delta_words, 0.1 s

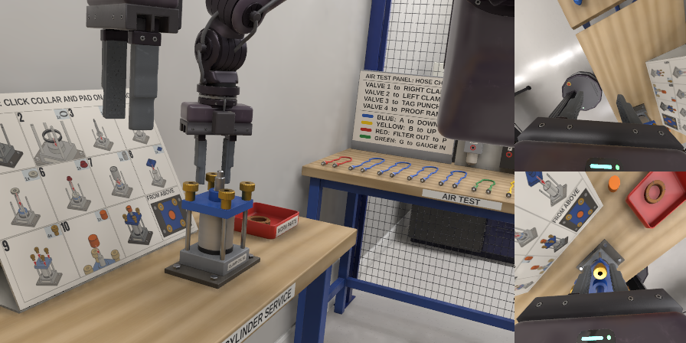R -58 214 914, 0 100 0, 92 0 38, 33. L -117 66 521, 0 100 0, -54 0 84, 62. Base. Camera 358, 2 21 98, 100 -8 0

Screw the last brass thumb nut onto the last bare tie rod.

R right 0 tipaway 0 close 33 L right 0 B500500500
